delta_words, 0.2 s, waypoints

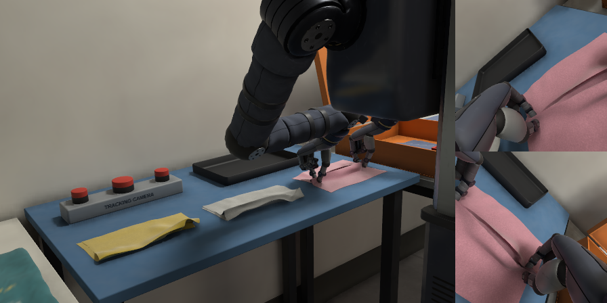R 386 426 1342, 0 100 0, -72 0 70, 0, tips 16 37 123, 17 53 124, 6 44 63, -10 42 56, -22 41 51. L 229 427 1228, 0 100 0, 62 0 -78, 0, tips 15 -38 123, 16 -54 124, 7 -44 65, -10 -42 58, -22 -41 53. Base. Camera 441, -1 26 96, 100 6 0

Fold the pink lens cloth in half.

R down 3 away 1 tipaway 0t501516495i502489496m500501499r499501499l500500500 L left 1 down 2 tipaway 0t502486495i502512495m500500498r500499498l500499498 B500500500
